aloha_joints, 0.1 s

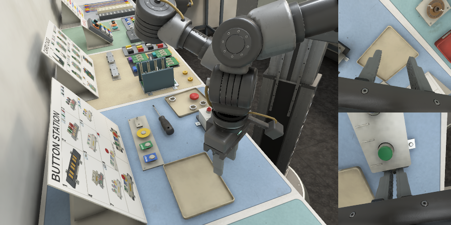R joints 82 4 -116 107 -67 -16 -43, 384 -53 47, 0 0 -100, -82 58 0, 8. L joints 97 -3 -115 72 -68 15 72, 566 18 172, 0 0 -100, 100 -7 0, 46. Torso joints 859. Base. Camera 913 161 617, -59 -51 -62, -60 80 -8
[1.702, -0.056, -2.001, 1.251, -1.190, 0.259, 1.261, 0.42, 1.429, 0.065, -2.028, 1.873, -1.163, -0.272, -0.744, 0.07, 0.859, 0.000, 0.000, 0.000]

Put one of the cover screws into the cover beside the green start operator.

[1.702, -0.055, -2.001, 1.252, -1.190, 0.259, 1.261, 0.42, 1.416, 0.065, -2.035, 1.860, -1.154, -0.283, -0.757, 0.00, 0.859, 0.000, 0.000, 0.000]
